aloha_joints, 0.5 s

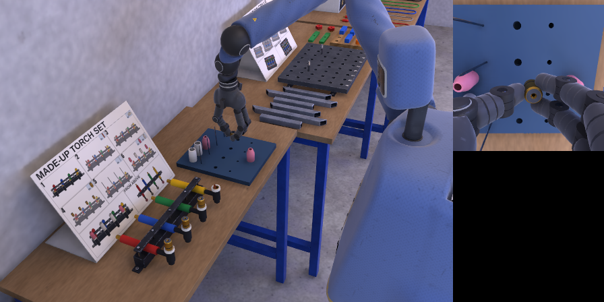R joints 136 37 -126 119 -69 28 -16, 662 -212 88, 0 -2 -100, -100 -2 0, 7, tips 0 -14 176, 15 17 178, -15 14 177. Torso joints 506. Base. Camera -79 963 998, 45 -68 -58, -86 -52 -5
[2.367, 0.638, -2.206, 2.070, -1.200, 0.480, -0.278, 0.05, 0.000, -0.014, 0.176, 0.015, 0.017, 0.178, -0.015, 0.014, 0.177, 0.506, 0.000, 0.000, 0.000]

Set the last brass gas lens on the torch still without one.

[2.389, 0.495, -2.127, 2.111, -1.135, 0.537, -0.695, 0.00, 0.000, -0.004, 0.172, 0.015, 0.007, 0.174, -0.015, 0.007, 0.175, 0.505, 0.000, 0.000, 0.000]
